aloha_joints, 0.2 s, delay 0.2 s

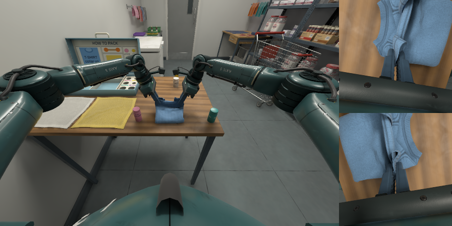R joints 93 20 -95 62 -70 73 -51, 590 -56 59, 2 36 -93, 100 -1 2, 5. L joints 94 21 -97 62 -68 72 -52, 592 61 62, 3 -37 -93, -100 -1 -3, 6. Torso joints 274. Base. Head 0 42. Camera 113 0 409, 74 0 -67, 0 -100 0
[1.640, 0.363, -1.687, 1.084, -1.191, 1.250, -0.909, 0.05, 1.622, 0.346, -1.658, 1.076, -1.223, 1.274, -0.888, 0.04, 0.274, 0.000, 0.000, 0.000, 0.002, 0.732]

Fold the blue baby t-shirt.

[1.643, 0.401, -1.709, 1.177, -1.198, 1.214, -0.861, 0.06, 1.613, 0.391, -1.663, 1.170, -1.235, 1.241, -0.844, 0.00, 0.276, 0.000, 0.000, 0.000, 0.002, 0.732]
